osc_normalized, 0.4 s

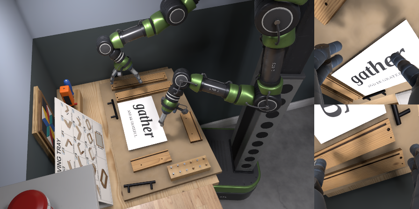R 618 -5 989, 0 0 -100, 100 0 0, 126, tips 0 -75 146, 12 74 147, -12 74 147. L 399 201 964, 9 -15 -98, 50 86 -9, 76, tips 0 47 146, 12 -46 147, -12 -46 147. Base. Camera 384 947 1951, 5 -64 -77, -100 -5 -3

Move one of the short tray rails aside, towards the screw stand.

[-0.002, 0.000, 0.001, 0.000, 0.000, 0.000, -1.00, 0.000, 0.000, 0.000, 0.000, 0.000, 0.000, 0.000, 0.000, 0.000, -0.271, -0.017, -0.043, 0.102, 0.028, -0.425, -0.21, 0.000, 0.000, 0.000, 0.000, 0.000, 0.000, 0.000, 0.000, 0.000, 0.000, 0.000, 0.000]
